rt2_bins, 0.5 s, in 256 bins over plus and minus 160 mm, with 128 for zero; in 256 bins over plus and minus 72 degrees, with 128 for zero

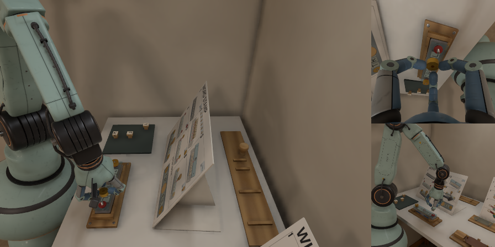R 179 -171 92, -1 23 -97, -92 38 10, 21, tips 0 -23 133, 16 11 134, -11 7 129. Base. Camera 331 -625 618, 14 81 -58, 99 -16 1

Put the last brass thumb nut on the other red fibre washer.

0 122 127 114 128 129 125 244 128 128 128 128 128 128 128 128 128 128 128 128
